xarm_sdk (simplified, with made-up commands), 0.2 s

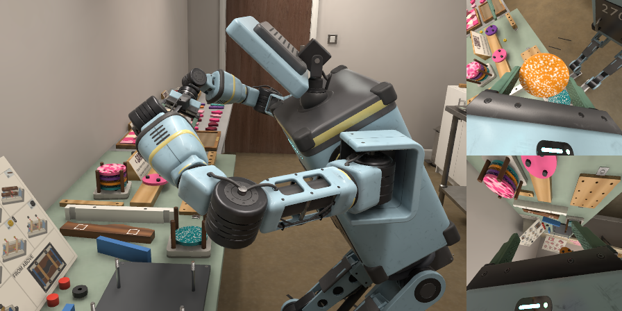R 505 -351 217, 36 68 -64, -91 10 -40, 104. L 458 22 242, -35 -68 -65, -65 67 -34, 91. Base. Camera 448 1102 604, -10 -94 -32, -100 10 2
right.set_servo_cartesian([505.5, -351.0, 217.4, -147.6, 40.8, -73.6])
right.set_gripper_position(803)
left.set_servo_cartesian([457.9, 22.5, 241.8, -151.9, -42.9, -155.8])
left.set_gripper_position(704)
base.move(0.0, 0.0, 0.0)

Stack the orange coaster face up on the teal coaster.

right.set_servo_cartesian([509.2, -384.9, 201.5, -156.2, 37.3, -84.5])
left.set_servo_cartesian([456.1, 26.9, 230.9, -155.1, -36.2, -159.3])
left.set_gripper_position(628)
base.move(-0.2, -0.1, 0.0)
